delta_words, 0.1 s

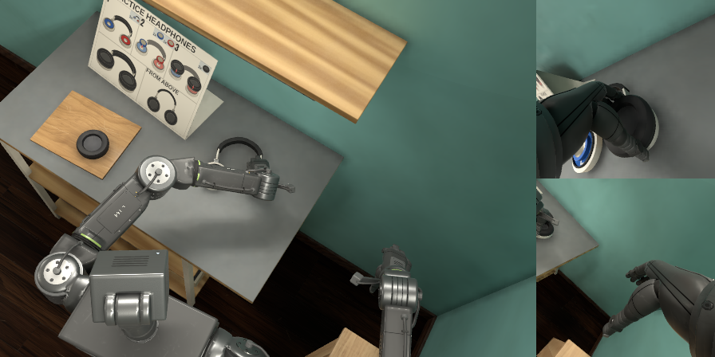R 393 1153 306, 0 100 0, 42 0 91, 81, tips 13 -10 103, 18 89 104, 3 90 105, -11 90 102, -24 88 86. L 144 1437 652, 1 100 1, 7 0 -100, 81, tips 12 13 102, 17 -90 104, 3 -90 104, -11 -88 102, -24 -85 87. Base. Camera 2341, 10 91 41, 99 -11 0

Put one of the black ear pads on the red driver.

R away 1 tipaway 0 L down 6 near 3 cw 16 close 5t500479504i499507502m500504501r501504501 B500500500
